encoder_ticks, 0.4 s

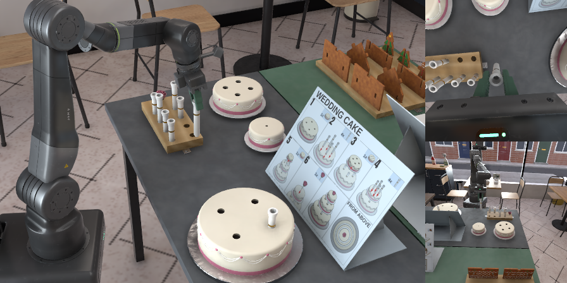R joints -45 20 85 -4 67 28, 451 277 990, 16 6 -99, 31 -95 -1, 24. Torso joints 343. Base. Camera 387 -1152 1913, 6 80 -60, 100 -7 0
1536,2275,3010,1997,2806,2369,24,343,0,0,2048

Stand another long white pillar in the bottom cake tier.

1668,2217,3047,2017,2821,2230,19,343,0,0,2048
